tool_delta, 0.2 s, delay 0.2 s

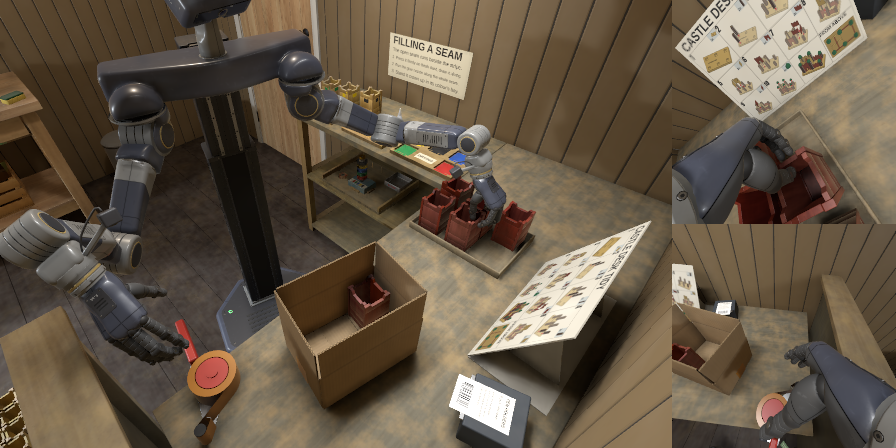R -311 559 377, 36 86 37, 52 14 -85, 96, tips 15 -12 123, 21 106 124, 4 107 125, -13 107 122, -29 105 102. L 390 746 820, -12 99 12, -68 -17 72, 16, tips 15 -31 125, 24 -62 126, 6 -63 126, -10 -40 66, -22 -39 59. Base. Camera 862, -2 67 74, 100 3 0

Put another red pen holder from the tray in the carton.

Rt500500500i500500500m500501500r500500500l500500500 L500498512500500500501t500500500i500500500m500499500r500500500l500500500 B500500500
